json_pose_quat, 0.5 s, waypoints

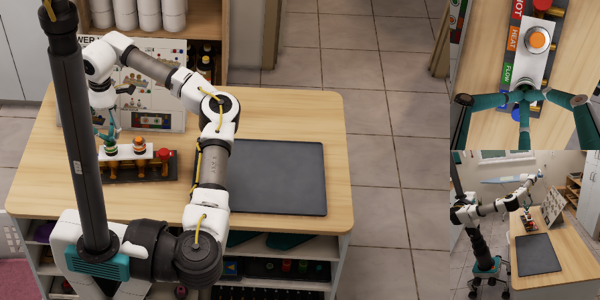R 506 178 141, 0 0 -100, -100 4 0, 0, tips 0 -8 198, 5 2 198, -4 2 198. Base. Camera -690 -415 1495, 66 14 -74, 21 -98 1
{"arm": {"position": [0.506, 0.178, 0.141], "rotation": [0.002, -0.692, 0.722, 0.002], "gripper": 0.000, "thumb": [0.000, -0.008, 0.198], "index": [0.005, 0.002, 0.198], "middle": [-0.004, 0.002, 0.198]}, "base": [0.000, 0.000, 0.000]}

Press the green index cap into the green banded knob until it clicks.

{"arm": {"position": [0.505, 0.179, 0.194], "rotation": [0.000, -0.692, 0.722, 0.001], "gripper": 0.024, "thumb": [0.000, -0.023, 0.199], "index": [0.019, 0.011, 0.199], "middle": [-0.018, 0.011, 0.199]}}
